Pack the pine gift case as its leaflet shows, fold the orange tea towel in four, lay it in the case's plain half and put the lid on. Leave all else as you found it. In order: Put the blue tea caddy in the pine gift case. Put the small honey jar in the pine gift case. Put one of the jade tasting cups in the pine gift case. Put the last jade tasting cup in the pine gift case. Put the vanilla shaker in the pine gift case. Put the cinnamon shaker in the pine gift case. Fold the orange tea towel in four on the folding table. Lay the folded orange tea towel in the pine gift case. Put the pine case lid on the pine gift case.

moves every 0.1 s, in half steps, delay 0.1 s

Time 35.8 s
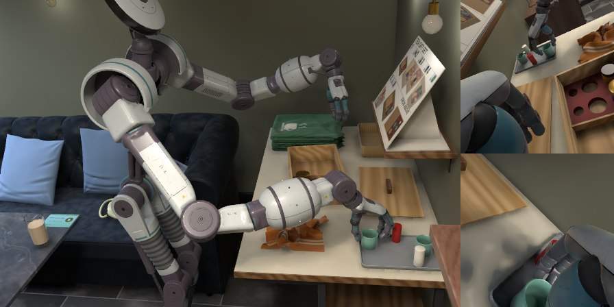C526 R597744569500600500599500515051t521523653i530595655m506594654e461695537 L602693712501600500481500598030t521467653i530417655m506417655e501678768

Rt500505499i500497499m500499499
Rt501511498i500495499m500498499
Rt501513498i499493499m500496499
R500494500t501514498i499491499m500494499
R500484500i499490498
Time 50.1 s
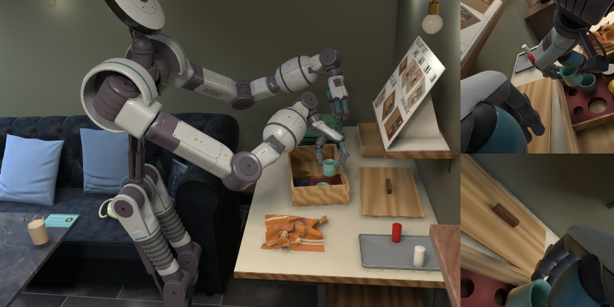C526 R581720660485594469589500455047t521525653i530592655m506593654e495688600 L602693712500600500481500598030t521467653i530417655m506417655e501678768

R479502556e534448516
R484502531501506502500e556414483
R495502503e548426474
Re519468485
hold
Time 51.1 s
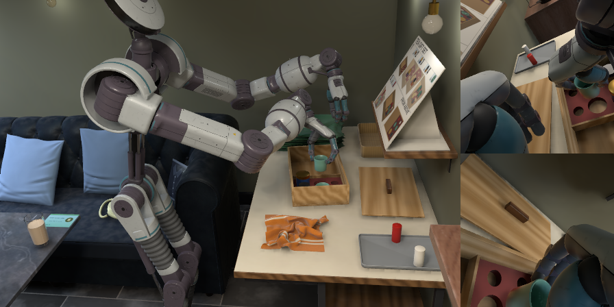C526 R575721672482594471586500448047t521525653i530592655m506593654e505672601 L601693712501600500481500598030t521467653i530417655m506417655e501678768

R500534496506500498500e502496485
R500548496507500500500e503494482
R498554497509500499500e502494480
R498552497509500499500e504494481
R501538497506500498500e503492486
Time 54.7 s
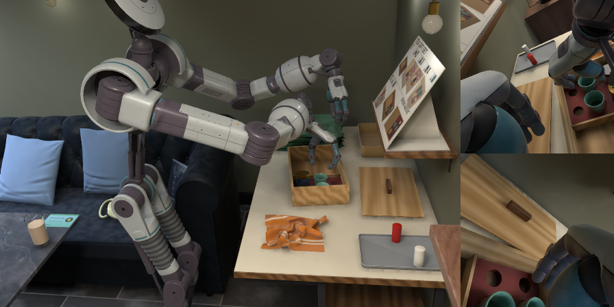C526 R576724666484596476588503452052t521521654i530594655m506594655e510660590 L601693713500600500481500598030t521467653i530417655m506417655e501678768

R529498396494478506500t500501500i500498500m500499500e492478410
R530504391494476506500t500506499i500496499m500498499e487478406
R530504391493476504500t500502500i500499500m500499500e482476409
R530504391493476504500t500504499i500497499m500498499e479476411
R530502391496476505500t500499500i500501500m500499500e477478415
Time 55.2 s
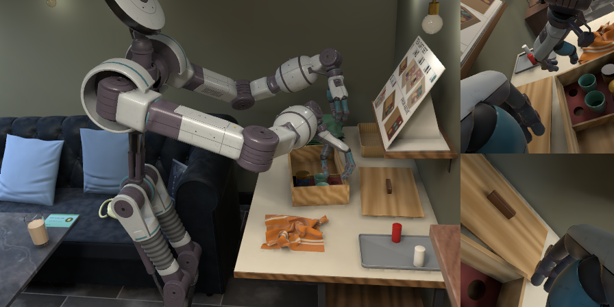C526 R584723638486593467596504471043t521527653i530589654m506591654e508653567 L602693712501600500481500598030t521467653i530417655m506417655e501678768

R530504391496478505500e473480417
R532504390495478503500e472478423
R530504391493476504500e470478427
R530504391493476504500e469478429
R528504392496476505500e467480433
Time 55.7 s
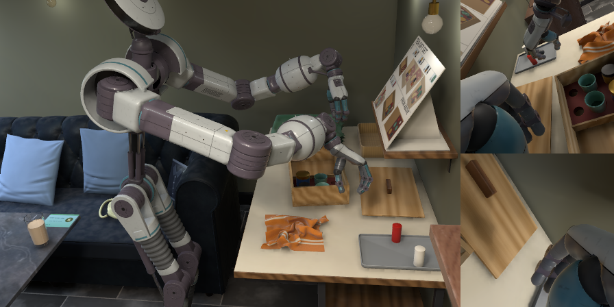C526 R592724610490591459599508492043t521526653i530590654m506590654e501648547 L602693712501600500481500598030t521467653i530417655m506417655e501678768

R530504391496476505500e466480436
R530502391495476503500e468480442
R529504389495476503500e468482447
R527504390495476503500e469484451
R530502391495478503500e470484457
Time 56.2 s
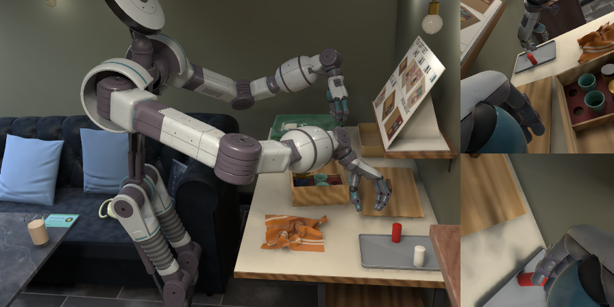C526 R600725581496588453598512513043t521526653i530590654m506590654e493642531 L601693712501600500481500598030t521467653i530417655m506417655e501678768

R529504394493476504500e475486464
R529506396493476504500e478488469
R529506412493474504500e483488477
R533508425495476503500
R550512433497484502500
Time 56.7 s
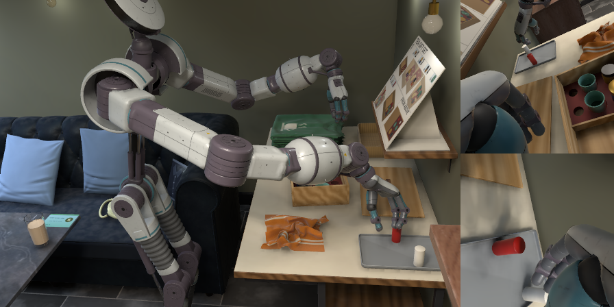C526 R609727554504585447592517535043t521526653i530590654m506590654e487638523 L601693712501600500481500598030t521467653i530417655m506417655e501678768

R565520435
R573524451500498500500
R568524466
R551516484e534510549
R532510494
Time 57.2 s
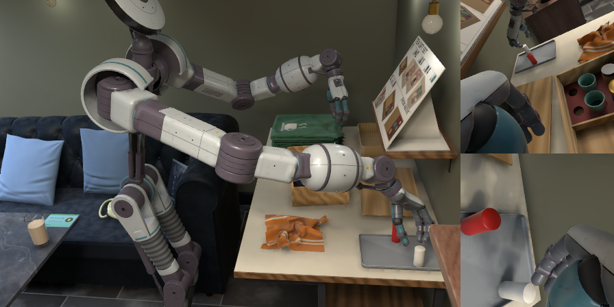C526 R624732542504585447591519538043t521526653i530590654m506590654e494642532 L602693712500600500481500598030t521467653i530417655m506417655e501678768

R513502499
R503502501
hold
hold
hold
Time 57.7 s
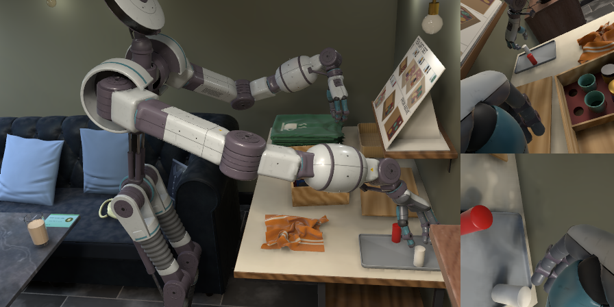C526 R627733541505585447591518538043t521526653i530590654m506590654e497643537 L601693712501600500481500598030t521467653i530417655m506417655e501678768

hold
R500508500
R503520501
R501536502
R502542503
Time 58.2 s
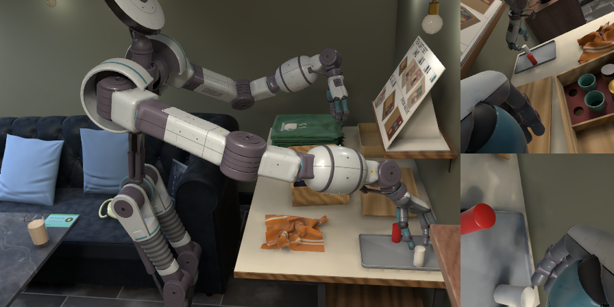C526 R627735541505585447591518538043t521526653i530590654m506590654e497644538 L601693712501600500481500598030t521467653i530417655m506417655e501678768

R501538502
R501528502
R500514500
hold
hold
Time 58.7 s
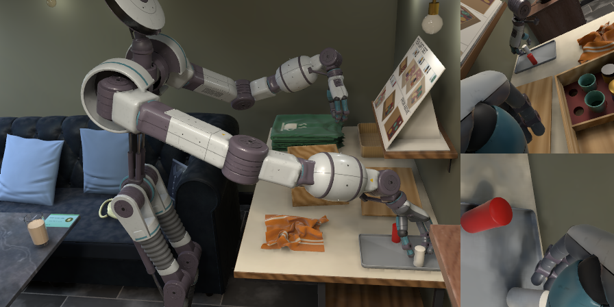C526 R628743542505585447591518538043t521526653i530590654m506590654e498649541 L602693712501600500481500598030t521467653i530417655m506417655e501678768

Rt500501500i500499500m500499500
Rt500505500i500496500m500495500
Rt500508500i500492500m500492500
Rt500511500i500490500m500490500
Rt500510500i500490500m500490500
Rt500502500i500499500m500499500
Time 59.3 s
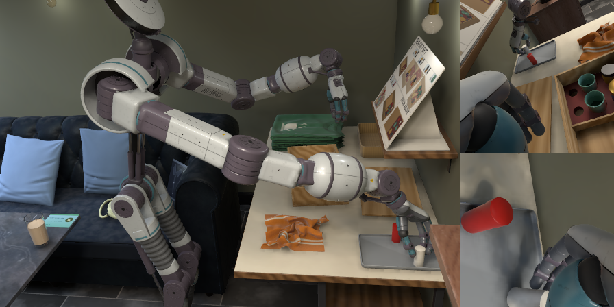C526 R628743542505585447591518538027t521534653i530582655m506581654e498649541 L602693712501600500481500598030t521467653i530417655m506417655e501678768

Rt501505498i500498499m500501499
Rt501511497i500495498m500500499
R500498500t501510497m500499499
R500490500t501511498i500491498m500496499
R500478500m500495499
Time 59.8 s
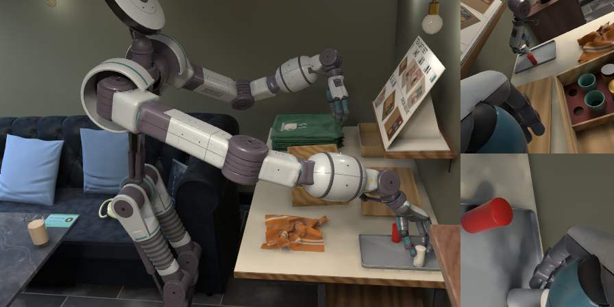C526 R628742542505585447591518538023t521537652i530581654m506581654e498648541 L602693712500600500481500598030t521467653i530417655m506417655e501678768

R496458500
R487442501t501511497i499492498m500494498e487460461
R467428504500492500500t501513497i499491498e469450437
R445426511501484502500e453450419
R430426516501482502500e441452414
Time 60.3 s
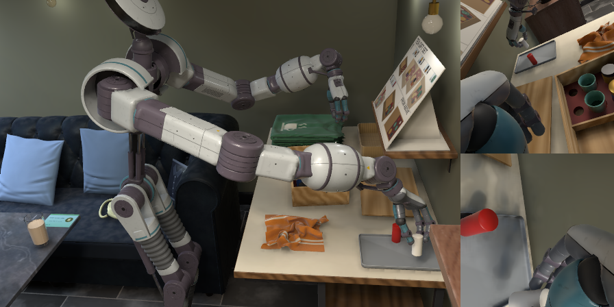C526 R623729543508584447589518541022t521537653i530580654m505580654e495641533 L602693712500600500481500598030t521467653i530417655m506417655e501678768

R423434528501482502500e442458423
R432444550501480502500e453466442
R444460572502478503500e470476464
R459480592502476503500e490488488
R472490601501476502500e505494504
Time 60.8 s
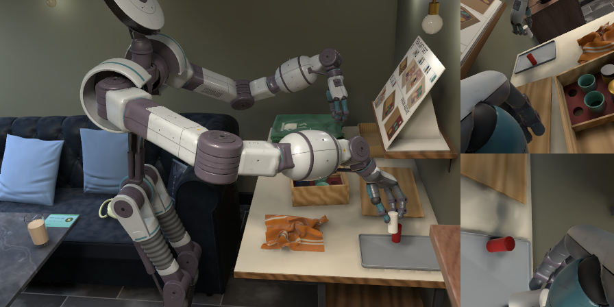C526 R607715555518584449580518557022t521537653i530580655m505580654e482632515 L601693712500600500481500598030t521467653i530417655m506417655e501678767

R476498608499478503500e517498515
R477502609499480503500e520502520
R481500607501480502500e522502524
R482496606503480501500e523502525
R480500606501480502500e524504527
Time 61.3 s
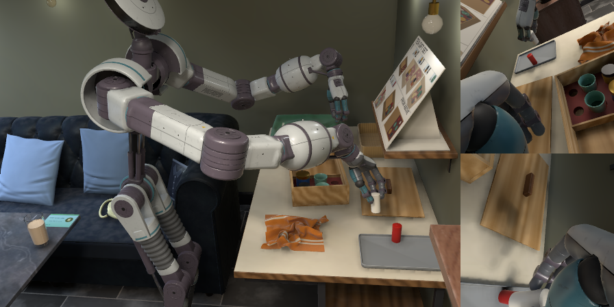C526 R601713585527585454566518573022t521537653i530580655m505580654e486631520 L602692712501600500481500598030t521467653i530417655m506417655e501678768

R479502608500478500500e527506530
R482500606500478500500e529502534
R481500607500480500500e530502536
R480502606501480502500e530506540
R480502606501480502500e530506540
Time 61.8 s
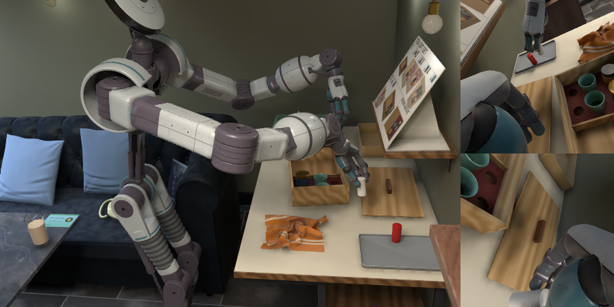C526 R596714613535585460551518584022t521537653i530580655m505580654e494633529 L601693712500600500481500598030t521467653i530417655m506417655e501678768

R479500601500478500500e529502541
R475510599500476500500e526506540
R474514597500478500500e525512543
R473518595500484500500e527516547
R473524584501488502500e522520543
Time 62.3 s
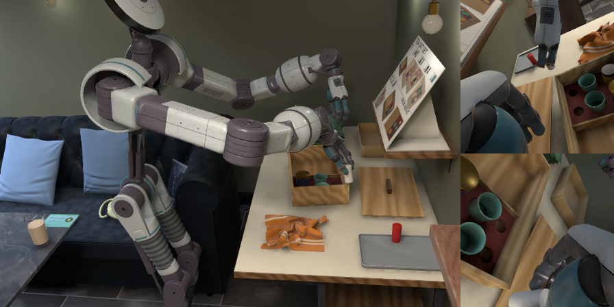C526 R591715637542584466536519591022t521537653i530580655m505580654e500634538 L602692712501600500481500598030t521467653i530417655m506417655e501678768

R475522568503490501500e517518534
R484514546502492499500
R488512526500494500500
R495504510
R498500504
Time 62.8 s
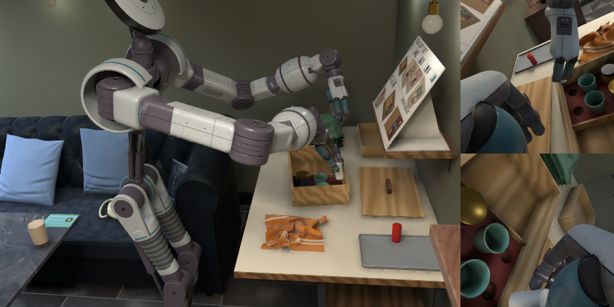C526 R586720651544585470530518594022t521537653i530580655m505580654e504638546 L601693712500600500481500598030t521467653i530417655m506417655e501678768

hold
hold
R500510500502500499500
R501522502503500501500
R499544503507500503500
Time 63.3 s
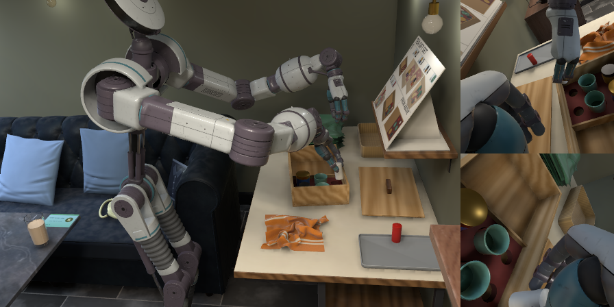C526 R586721651544585470530518594022t521537653i530580655m505580654e504638546 L602693712501600500481500598030t521467653i530417655m506417655e501678768

R498556504507500503500
R497558502507500503500
R498544504
R501532502
R498528501
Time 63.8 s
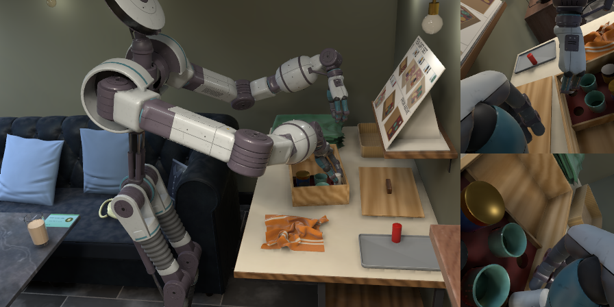C526 R586734652542587474529514595022t521537653i530580655m505580654e502647547 L602693712501600500481500598030t521467653i530417655m506417655e501678768

R498528501e498510504
R500526500502500499500
R502524499
R499522498
hold
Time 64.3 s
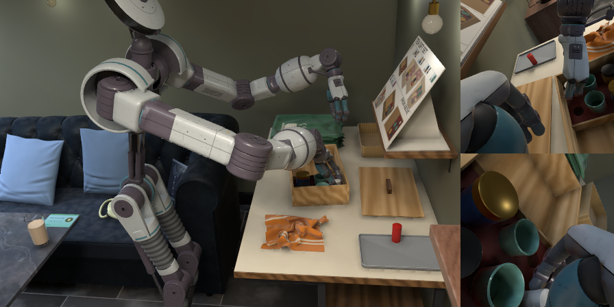C526 R585740652542587475529513595022t521537653i530580655m505580654e501650549 L601693712500600500481500598030t521467653i530417655m506417655e501678768

R500504500
hold
hold
Rt501510498i500494498m501496499
Rt500503499i500498499m500499499
Rt500499500i500501500m500501500
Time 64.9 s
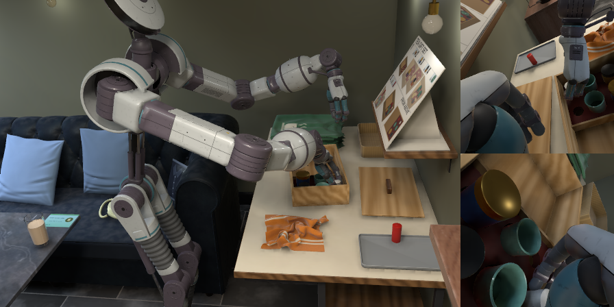C526 R585741652542587475529513595023t521536653i530579654m505580654e501651549 L601693712500600500481500598030t521467653i530417655m506417655e501678768

hold
Ri500501500m500501500
Rt500499500i500502500m500501500
Rt500497500i500504500m500503500
Rt500496500m500504500
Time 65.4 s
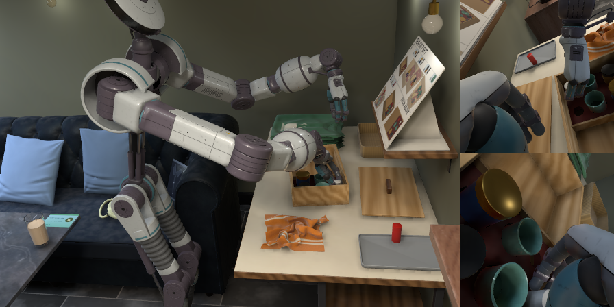C526 R585741652542587475529513595026t521535653i530581654m505582654e501651549 L602693712501600500481500598030t521467653i530417655m506417655e501678768

Rm500503500
Rm500501500
Rt501500500
R500492500
R500478500m501500500
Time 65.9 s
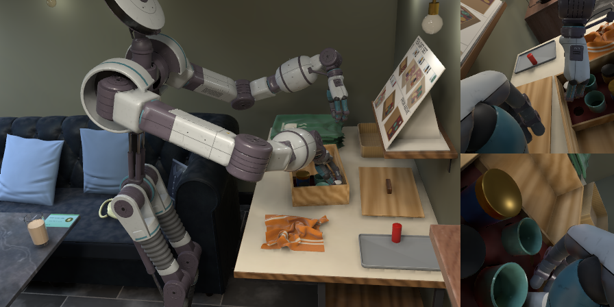C526 R585741652542587475529513595033t521531653i530584654m505585654e501651549 L602693712501600500481500598030t521467653i530417655m506417655e501678768

R500458500
R500442500t500498500i500502500m500502500
R503432493t500495500i500505500m500505500e506454484
R508430483i500505500
R520452457503506505500
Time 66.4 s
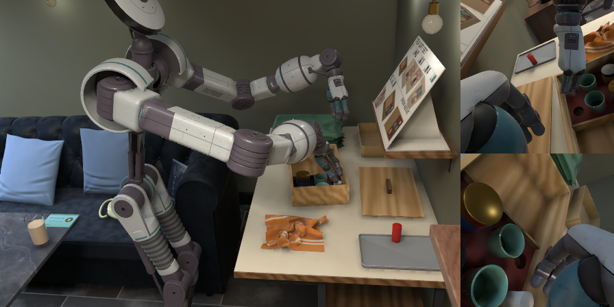C526 R586730652542587475529513595036t521530653i530586654m506587654e502645546 L601693712501600500481500598030t521467653i530417655m506417655e501678768

R529478434507512507500
R539498413510516508500
R542506402510516508500
R544510398510516508500e476494463
R544510401510516508500e480494468
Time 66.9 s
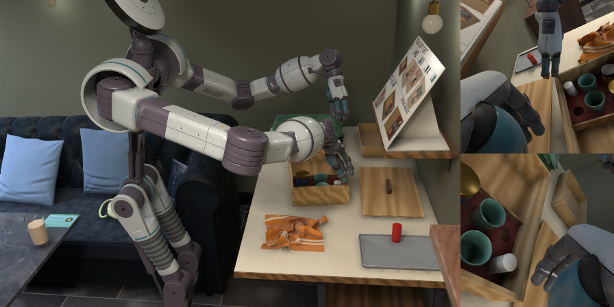C526 R593724634535591476538510592043t521526653i530590654m506590654e498640537 L602693712501600500481500598030t521467653i530417655m506417655e501678768

R545510403510516508500e480498472
R542512402510516508500e480506477
R545510400509516506500e483508480
R544510401509516506500e486510485
R542514402510514508500e489516490
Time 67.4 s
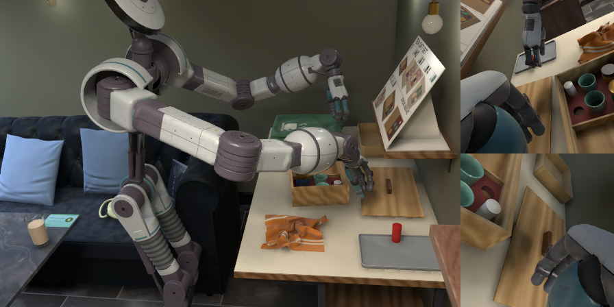C526 R604727609526595480550505586043t521526653i530590654m506590654e493640530 L602692712501600500481500598030t521467653i530417655m506417655e501678768

R544510401510516508500e491516494
R544510401509516506500e496518500
R541512405509514506500e497518507
R535510418508512505500
R529506434507512503500
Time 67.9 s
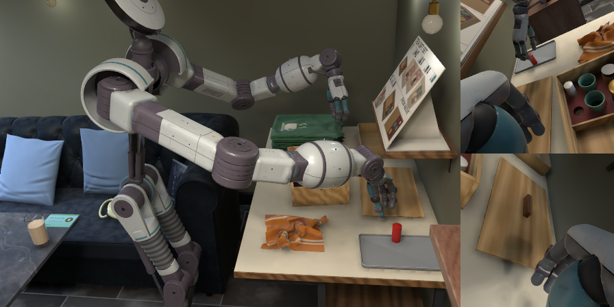C526 R615730583516598486561501579043t521526653i530590654m506590654e491645530 L602693712501600500481500598030t521467653i530417655m506417655e501678768

R520506454504508502500
R512504471501506502500
R507500488
hold
R500500500500500500500
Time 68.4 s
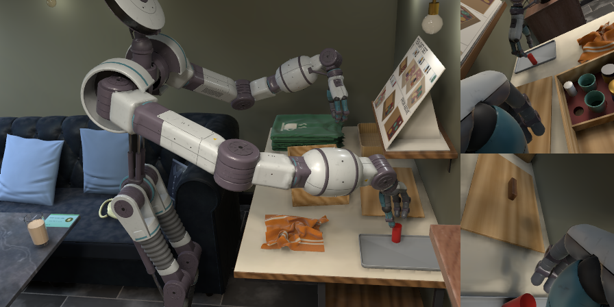C526 R620731572513598489566500575043t521526653i530590654m506590654e492647532 L602693712501600500481500598030t521467653i530417655m506417655e501678768

hold
hold
R503508501
R503520501
R504534502
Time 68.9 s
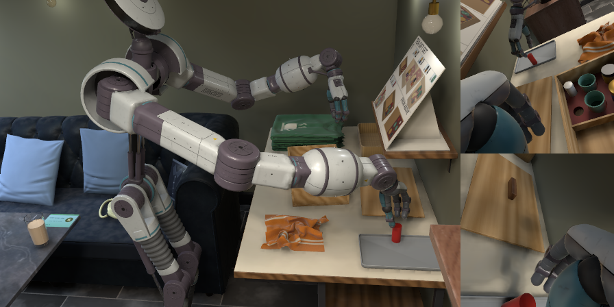C526 R620732572513598489566500575043t521526653i530590654m506590654e492648532 L601693712501600500481500598030t521467653i530417655m506417655e501678768

R504542502
R504538500
R503526501
R503512501
hold
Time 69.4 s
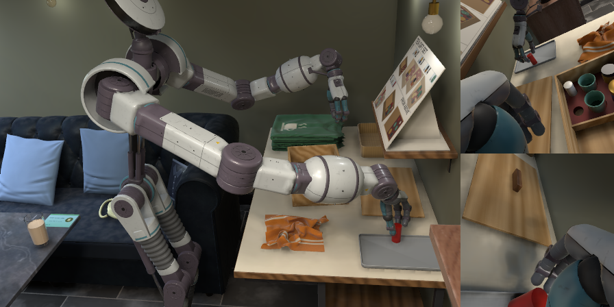C526 R621741573513599489566500575043t521526653i530590654m506590654e493653537 L602693712501600500481500598030t521467653i530417655m506417655e501678768

hold
Rt500503500i500499500m500499500
Rt500507500i500495500m500495500
Rt500510500i500492500m500492500
Rt500511500i500490500m500490500
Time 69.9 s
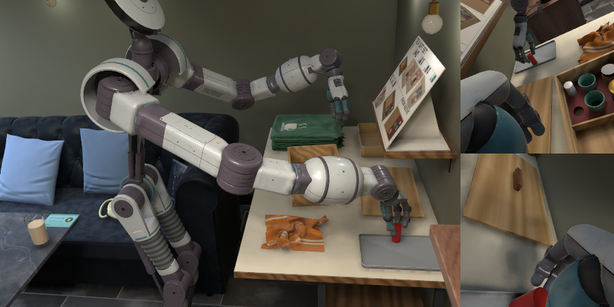C526 R621741573513599489566500575036t521531653i530587654m506587654e493653537 L602693712501600500481500598030t521467653i530417655m506417655e501678768

Rt500504500i500490500m500490500
Rt500498500i500501500m500495500
Rt501502499i500498499m500501500
Rt501510498i500497499m500501500
Rt501514497i500492498m500499499
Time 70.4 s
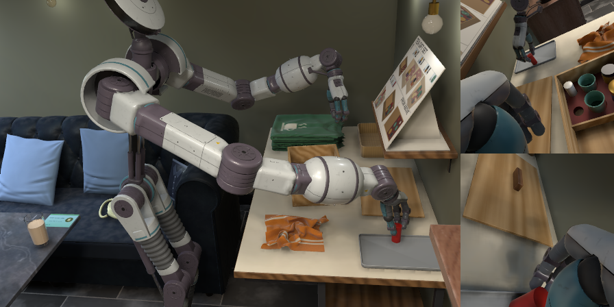C526 R621741573513598489566500575025t521534653i530581655m506579655e493653537 L601693712501600500481500598030t521467653i530417655m506417655e501678768

Rt501514497i500491498m500497499
R500498500t501512497m500496498
R500490500e501488494
R498476501e500480488
R494456502i499491498e493470474
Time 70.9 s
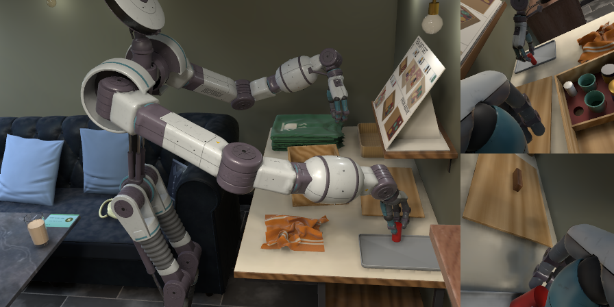C526 R621740573513598489566500575022t521537653i530581655m506579654e494653537 L602693712500600500481500598030t521467653i530417655m506417655e501678768

R482440505500498500500e485464462
R459430507500492500500t502513496i499490497e471458443
R437426512500486500500t502514496i500489497
R423432525501484502500
R425442546501484502500
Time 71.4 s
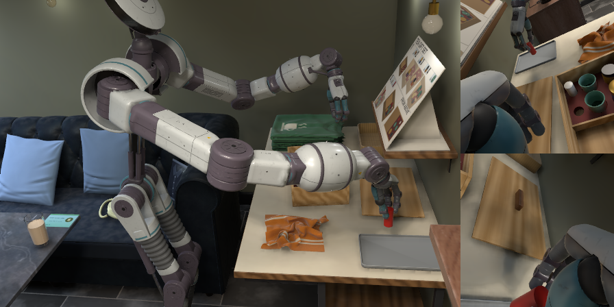C526 R609722576515598489560500580022t521537653i530581655m506579654e485641522 L601693712500600500481500598030t521467653i530417655m506417655e501678768

R442456573501482502500e485476476
R457474596502478503500e507486503
R476490610502478503500e525498524
R487498613501480502500e534504538
R489502614501482502500e538506545
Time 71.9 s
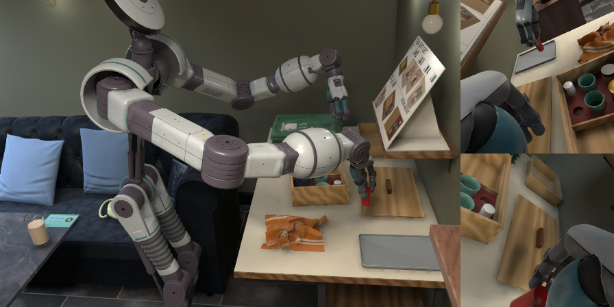C526 R599715596516598492547500588022t521537653i531581655m506579654e485638520 L601693712500600500481500598030t521467653i530417655m506417655e501678768

R490498611500484500500e539504546
R487502613500484500500e539506551
R488500612500482500500e539508553
R489496614501482502500e538506556
R488502612501482502500e539508561
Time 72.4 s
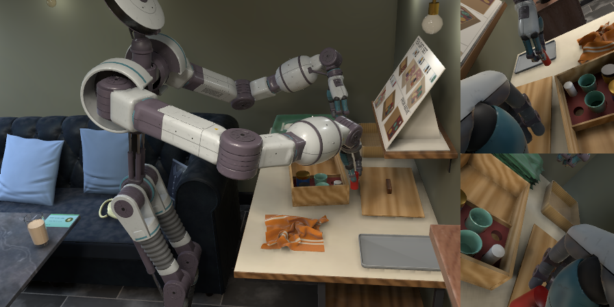C526 R596715625517598494533500595022t521537653i531581655m506579654e495639532 L602692712501600500481500598030t521467653i530417655m506417655e501678768

R488504612500480500500e537510562
R487500610502480499500e535508566
R482504609500482500500e532510565
R477506605500488500500e529508560
R477510593500490500500e523508552
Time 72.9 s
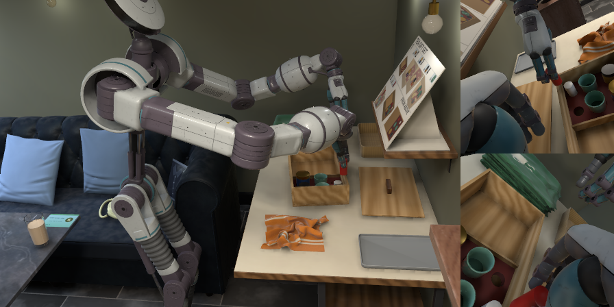C526 R592716654517599497517500599022t521537653i531581655m506579654e504641549 L602693712501600500481500598030t521467653i530417655m506417655e501678768

R479510575502492499500e518506543
R486506552502494499500e510504531
R489504531500496500500e505504518
R493502514
hold
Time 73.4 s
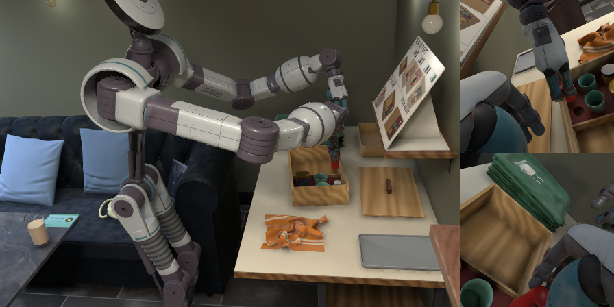C526 R588718670517599498511500599022t521537653i531581655m506579654e508643559 L601693712500600500481500598030t521467653i530417655m506417655e501678768

hold
hold
R502508499
R502518499503500501500
R503536498
R504548495506500501500
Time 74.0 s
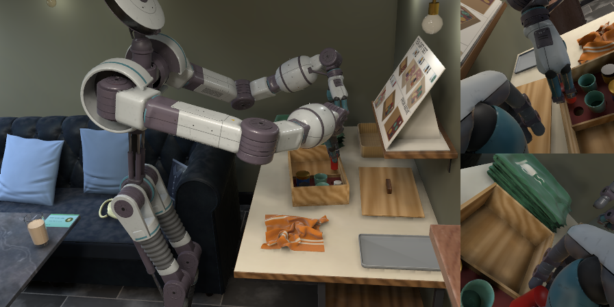C526 R588720670517599499511500599022t521537653i531581655m506579654e508644560 L601693712501600500481500598030t521467653i530417655m506417655e501678768

R502554496506500501500
R504550495506500501500
R502538499e495522508
R502528499
R500522500
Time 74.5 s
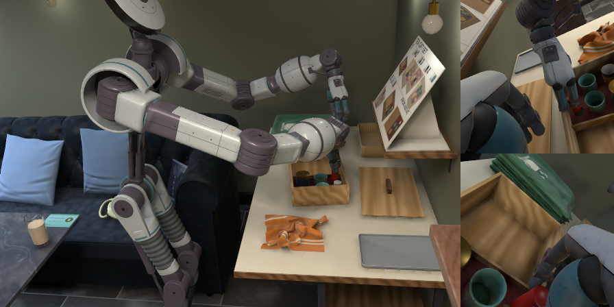C526 R589732669515599503511496599022t521537653i531581655m506579654e506653561 L602693712501600500481500598030t521467653i530417655m506417655e501678768

R499524498
R500524500
R500522500
R498520501
R498516501
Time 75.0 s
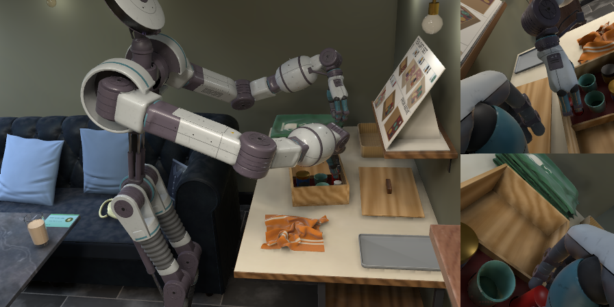C526 R589738669516599503511496599022t521537653i531581655m506579654e505657563 L602693712501600500481500598030t521467653i530417655m506417655e501678768

hold
R502502499
hold
hold
Rt501510498i499491498m500498500
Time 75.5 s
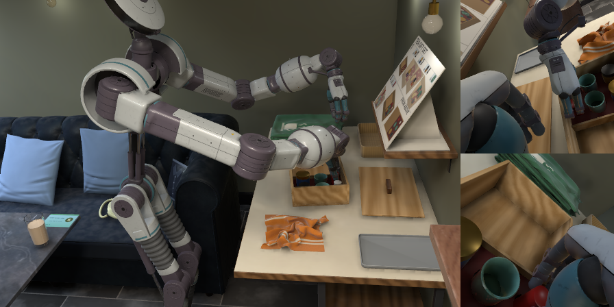C526 R589740669516599503511496599023t521537653i530581655m506579654e505658563 L601693712501600500481500598030t521467653i530417655m506417655e501678768

Rt500503499i500497499m500499500
Rt500499500i500501500m500501500
hold
Ri500501500m500501500
Rt500499500i500501500m500501500
Rt500497500i500503500m500504500
Rt500496500i500504500
Ri500502500
hold
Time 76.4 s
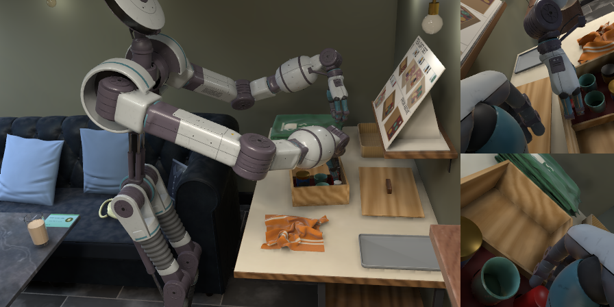C526 R589740669516599503511496599032t521532653i531585655m505583654e505658563 L601693712500600500481500598030t521467653i530417655m506417655e501678768

R500498500t501500500
R500490500t501500500i499499500m500501500
R500476500
R500454500e507470488
R498436497e507460481 L499500498t500499500i500502500m500502500
R492430479e501460464 L493502493t500495500i500506500m500505500
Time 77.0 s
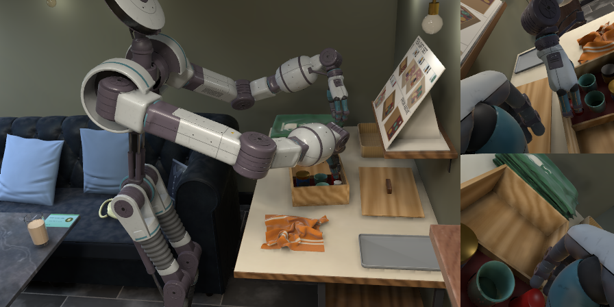C526 R589735669516599502511496599033t521531653i530585655m505585654e506655562 L602693712500600500481500598030t521467653i530417655m506417655e501678768

R481442455501500502500e488468444 L485506484m500505500
R473466425e472480423 L471512469t500496500i500506500m500505500
R465482401e459488410 L458512453t500496500i500506500m500505500
R461496390e450496406 L442520439t500496500m500505500
R459498391e445496410 L433522429t500496500
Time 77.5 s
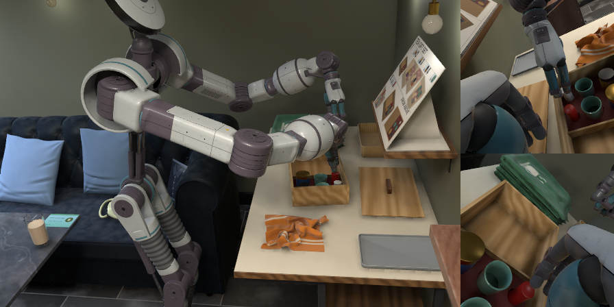C526 R584723655516599503511496599033t521531653i530585655m505585654e501647546 L596695707501600500481500598017t522462653i530424655m506423655e498681768

R462498392e443494415 L428524425t500498499i500502499m500501499
R460500393e439496420 L427526423t500494498i500505498m500502499
R461504394e438498426 L426528424t500499500i500499500m499500500
R464502399499502503500t500501500i500497500m500499500e440496432 L427524423i500498501m500500501
R470502412500512504500t500505500i500494500m500495500e445492440 L427526423i500497501
